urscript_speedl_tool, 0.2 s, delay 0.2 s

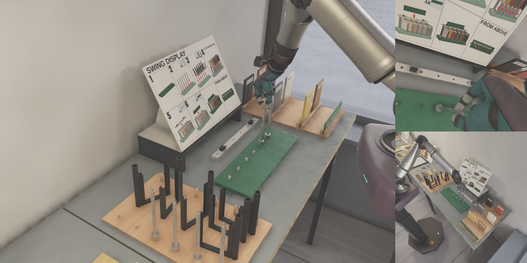R 246 598 1141, 16 95 -27, -52 31 79, 0, tips 14 36 124, 16 57 125, 7 44 66, -10 40 58, -21 40 53. Base. Camera 773, 1 53 85, 100 -1 0

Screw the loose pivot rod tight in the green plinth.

speedl(in_tool([-0.003, -0.004, -0.002, -0.01, 0.62, 1.94]), a=5)
rq_move(254)
set_thumb([0.000, 0.000, 0.000])
set_index([0.000, 0.000, 0.000])
set_middle([0.000, 0.005, -0.003])
set_ring([0.000, 0.000, 0.000])
set_little([-0.002, 0.005, -0.004])
set_base([0.000, 0.000, 0.00])
